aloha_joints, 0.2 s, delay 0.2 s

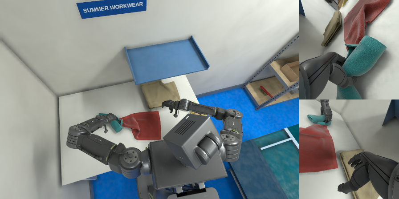R joints 45 44 -78 108 37 -47 28, 458 -82 128, 0 0 -100, 73 68 0, 61, tips 12 2 105, 18 76 105, 3 76 105, -10 77 102, -23 78 91. L joints 69 58 -127 78 -11 9 62, 460 356 22, 15 19 -97, -49 87 9, 22, tips 13 -22 104, 18 -57 105, 3 -56 105, -10 -51 102, -23 -53 92. Torso joints 870. Base. Camera 2 187 1214, 45 -12 -88, -15 -99 6
[1.204, 1.006, -2.218, 1.366, -0.190, 0.150, 1.076, 0.27, 0.013, -0.022, 0.104, 0.018, -0.057, 0.105, 0.003, -0.056, 0.105, -0.010, -0.051, 0.102, -0.023, -0.053, 0.092, 0.793, 0.771, -1.359, 1.892, 0.648, -0.821, 0.496, 0.76, 0.012, 0.002, 0.105, 0.018, 0.076, 0.105, 0.003, 0.076, 0.105, -0.010, 0.077, 0.102, -0.023, 0.078, 0.091, 0.870, 0.000, 0.000, 0.000]

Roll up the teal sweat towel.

[1.289, 0.959, -2.292, 1.329, -0.244, 0.250, 1.064, 0.26, 0.013, -0.022, 0.105, 0.018, -0.057, 0.105, 0.003, -0.056, 0.105, -0.010, -0.051, 0.102, -0.023, -0.053, 0.092, 0.794, 0.770, -1.359, 1.891, 0.648, -0.821, 0.496, 0.76, 0.012, 0.002, 0.105, 0.018, 0.075, 0.105, 0.003, 0.076, 0.105, -0.010, 0.076, 0.102, -0.023, 0.077, 0.091, 0.870, 0.000, 0.000, 0.000]
